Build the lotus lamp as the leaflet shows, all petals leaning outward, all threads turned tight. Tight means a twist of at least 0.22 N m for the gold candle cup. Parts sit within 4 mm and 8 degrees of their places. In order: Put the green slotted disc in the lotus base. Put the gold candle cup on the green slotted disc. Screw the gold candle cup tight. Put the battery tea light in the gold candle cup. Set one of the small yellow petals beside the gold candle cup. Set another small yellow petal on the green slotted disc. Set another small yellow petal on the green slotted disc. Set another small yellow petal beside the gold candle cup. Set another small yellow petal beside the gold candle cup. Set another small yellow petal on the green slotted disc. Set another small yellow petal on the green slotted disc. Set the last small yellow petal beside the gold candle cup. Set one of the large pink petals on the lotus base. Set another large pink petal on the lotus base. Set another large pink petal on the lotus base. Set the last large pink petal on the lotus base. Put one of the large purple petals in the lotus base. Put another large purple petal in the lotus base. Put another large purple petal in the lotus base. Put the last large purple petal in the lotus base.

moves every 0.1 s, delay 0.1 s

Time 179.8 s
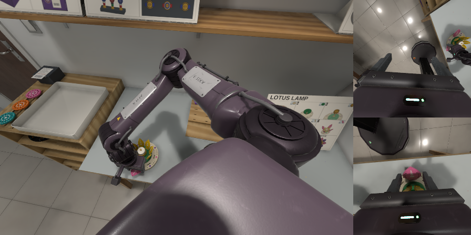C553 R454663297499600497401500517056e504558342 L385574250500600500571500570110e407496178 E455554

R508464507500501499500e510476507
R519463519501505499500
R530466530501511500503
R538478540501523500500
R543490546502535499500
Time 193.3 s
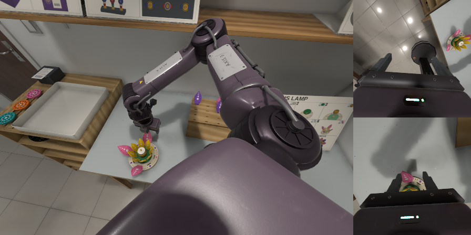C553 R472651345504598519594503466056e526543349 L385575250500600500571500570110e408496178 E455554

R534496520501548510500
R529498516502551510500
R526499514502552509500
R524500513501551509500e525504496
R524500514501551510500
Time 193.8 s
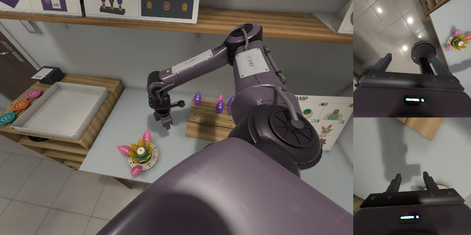C553 R489650355503598518526517405059e549546349 L385574250500600500571500570110e407496178 E455554

R525499514502552510500
R526499514502552509500
R526500514502551509500
R525500514502551509500
R524499513502552510500
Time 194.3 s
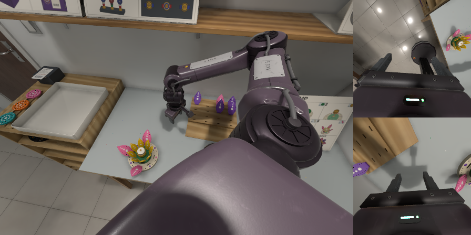C553 R503650363503598518432516428059e565549345 L385574250500600500571500570110e407496178 E455554

R524499514502552510500e519500492
R525499513501551509500e517499492
R524499513502551509500e516501492
R525500513502551509500e515501491
R525499514502551510500
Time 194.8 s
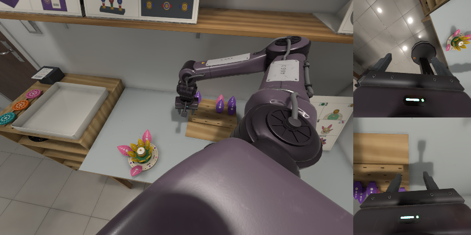C553 R516650371504598518402500520059e577549339 L385574250500600500571500570110e407496178 E455554

R525499514502551509500
R525499513501552509500
R524499513501552509500
R524499513502551509500
R524499513502551509500
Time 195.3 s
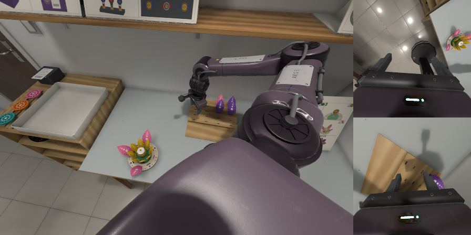C553 R530650379504598517465485592059e585550333 L385574250500600500571500570110e407496178 E455554

R524499514502552509500
R525499513502552509500
R524499513502551509500
R525499513502551509500
R525499514502551509500
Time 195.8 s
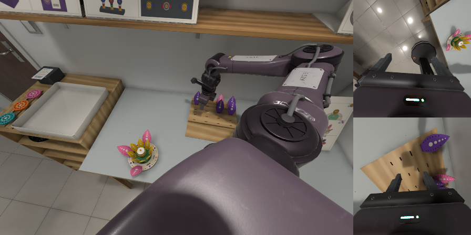C553 R544650387504598517561484578059e589550329 L385574250500600500571500570110e406496178 E455554

R526499514502551509500
R528499515502551509500e502502497
R533499519502547508500e500503498
R538500521501540507500e498502501
R536501520501524504500e496500503
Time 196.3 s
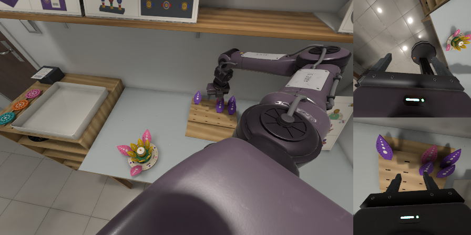C553 R560650397504598517600497495059e592550327 L385574250500600500571500570110e407496178 E455554

R531503517501510502500e494500505
R522504512e494501506
R514505507
R507503503
hold
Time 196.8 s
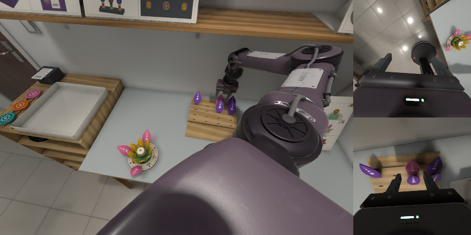C553 R573653405503599517598500479059e590550329 L385574250500600500571500570110e406496178 E455554

hold
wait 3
R499498497
hold
hold
hold
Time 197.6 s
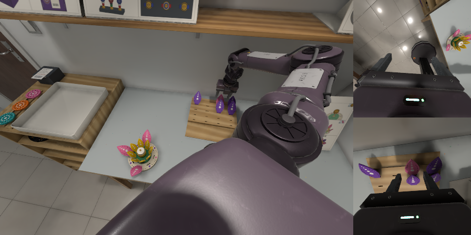C553 R573653405503598517598500479059e590550329 L385574250500600500571500570110e406496178 E455554

R500512501
R501525503
R501529504
R501526504
R500517502
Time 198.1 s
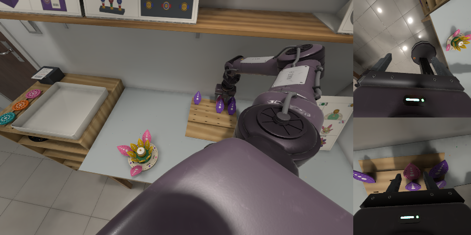C553 R574663406503599517598500479059e585552333 L385574250500600500571500570110e406496178 E455554

R500508499
R500502498
hold
hold
R500499500500500500460
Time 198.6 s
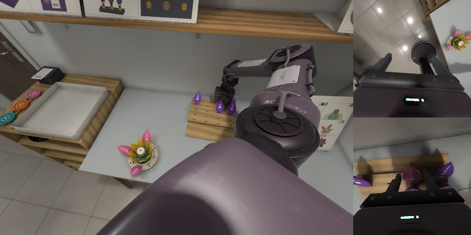C553 R574667407503598517598500479059e582553335 L385574250500600500571500570110e406496178 E455554

R500499499500500500460
R500499498500500500460
R500498499500500500460
R500498499500500500490
R500498499500500500490
R500498499500500500490
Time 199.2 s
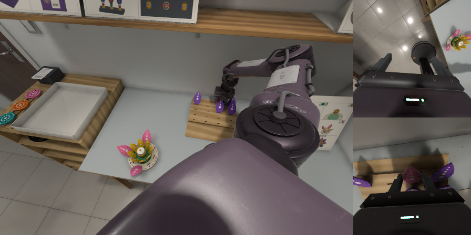C553 R574667407503599517598500479050e581553335 L385574250500600500571500570110e406496178 E455554

hold
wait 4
R500495499
R500491499
R500488499
R500485501501500500500
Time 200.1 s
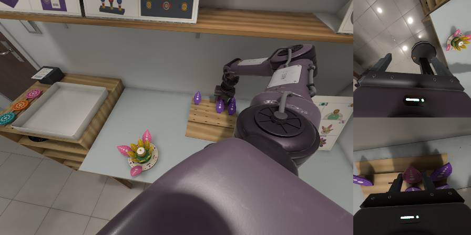C553 R574665407503599516598500479050e582553335 L385574250500600500571500570110e407496178 E455554

R502477510504500499500
R503469520508500498500
R497463522512496497500
R491461517515491494500
R482468502514484490500
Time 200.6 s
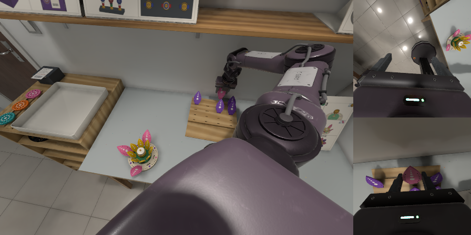C553 R573650416506595531599499484050e587551331 L385574250500600500571500570110e406496178 E455554

R473478486509476487500
R469490474502467483500
R469500467496460479500
R470505466493457478500e498501501
R471506466491456477500e496503505
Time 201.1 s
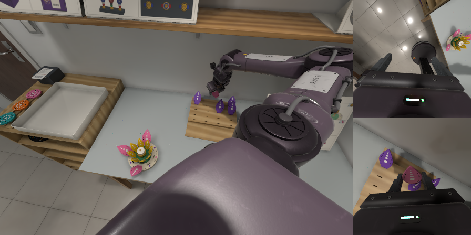C553 R558643406511590543586470541050e595549324 L385574250500600500571500570110e406496178 E455554

R472506465491456477500
R472505465491456478500
R473506465491455479500
R472505466490455479500
R472505466490456479500
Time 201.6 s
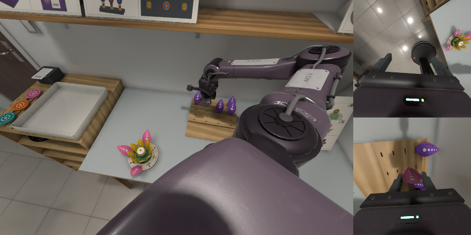C553 R543646387515591538507461592050e592550327 L385574250500600500571500570110e407496178 E455554

R472506466490455480500
R472505466489455481500
R473505466489455480500e472503522
R473505466489455481500e466502521
R472505467489455482500
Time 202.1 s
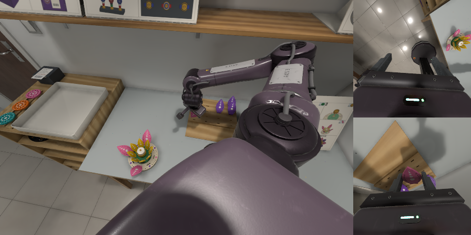C553 R527650369519592534423493563050e580552337 L385574250500600500571500570110e407496178 E455554

R472506465488455482500
R472506465487455482500e454503519
R472505466487455483500e448496517
R472505466487455483500e445493516
R473505466486455483500e441491511
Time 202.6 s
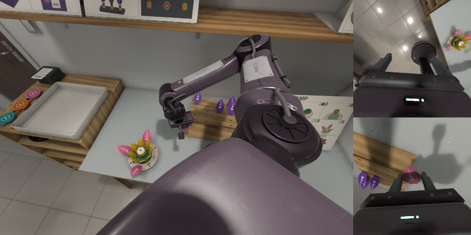C553 R511653350523593530407530478050e558552347 L385574250500600500571500570110e407495178 E455554

R473505466486455484500e441492505
R470506463485455485500e437492500
R468507460484457487500e438494495
R466507459480466492500
R467508458476477497500
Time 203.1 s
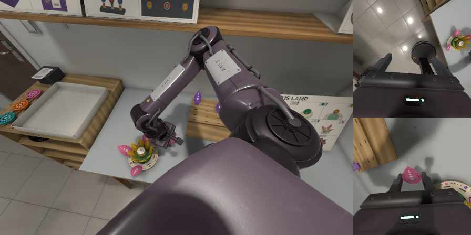C553 R494657330526594523467531411050e525548349 L385574250500600500571500570110e407496178 E455554

R471508464478488501500
R476508472482495503500
R482507482489499503500
R487506490495501502500
R493503496
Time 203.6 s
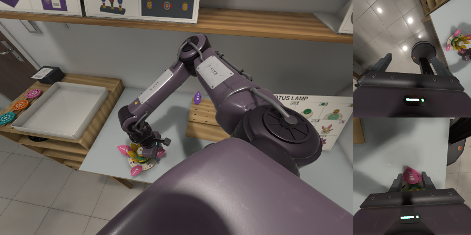C553 R480662315523597497484501401050e517552347 L385574250500600500571500570110e407496178 E455554

hold
R501500499500500500500
hold
R502498500
R502493501502502499500
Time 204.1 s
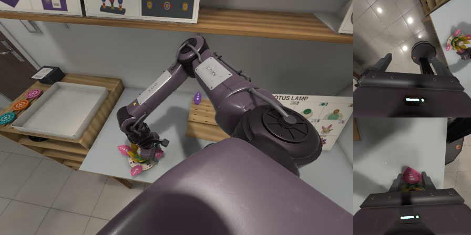C553 R479662314522597496483500401050e516553347 L385574250500600500571500570110e407496178 E455554

R501490501505504498500
R501498499506505497500
R501506499505505497500
R501506499503503499500
hold
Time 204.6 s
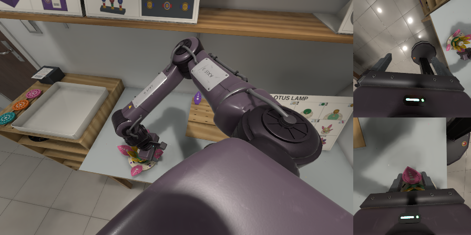C553 R479662314526596502476508403050e512553346 L385574250500600500571500570110e407496178 E455554

R502500500
hold
hold
hold
R501500501
R502500501
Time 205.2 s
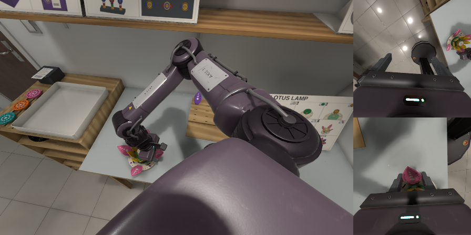C553 R479662314526597502476509403050e512554346 L385574250500600500571500570110e407496178 E455554

R502500501
hold
hold
hold
R501502499
R501504499
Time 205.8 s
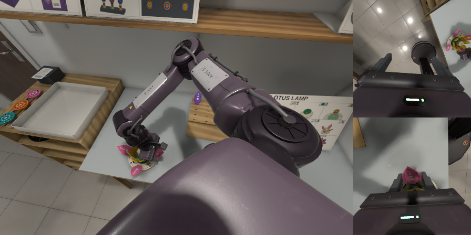C553 R479662315526597502476509403050e512554346 L385574250500600500571500570110e407496178 E455554

R501505499
R501505500
hold
R502501500
hold
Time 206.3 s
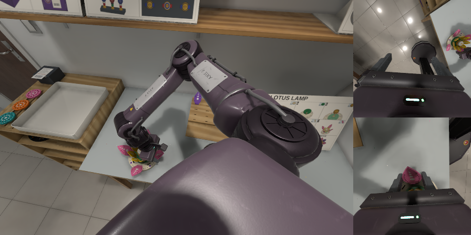C553 R479665315526597502476508403050e512555346 L385574250500600500571500570110e407496178 E455554

hold
R502504500500500502500
R503508500501500504510
R502505500501500503506
hold
hold
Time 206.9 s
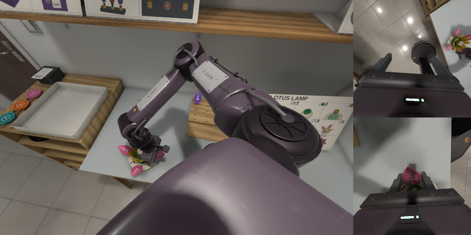C553 R479667315522598503476508403050e514556346 L385574250500600500571500570110e407496178 E455554

hold
hold
hold
R500494499
R499489499
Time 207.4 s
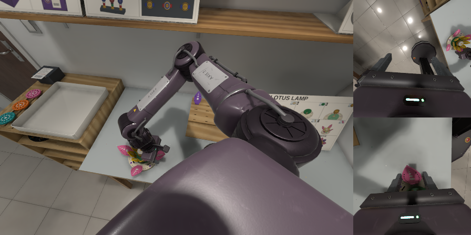C553 R480667315522597503475508403056e514556346 L385574250500600500571500570110e407496178 E455554

R498485500e498490500
R498483501e500487501
R506482512501502500500
R516483525504507500504
R522487536509520502500
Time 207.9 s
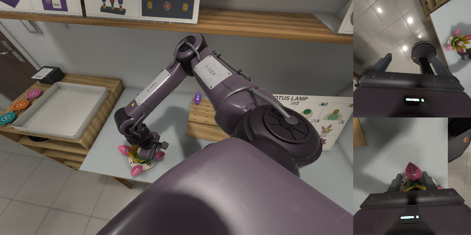C553 R480659317522597503474509404056e516551347 L385575250500600500571500570110e408496178 E455554

R524492543513534503500
R522496540513543505500
R519497534512547507500
R517498531511548507500e530500502
R517499530510549507500e528499500
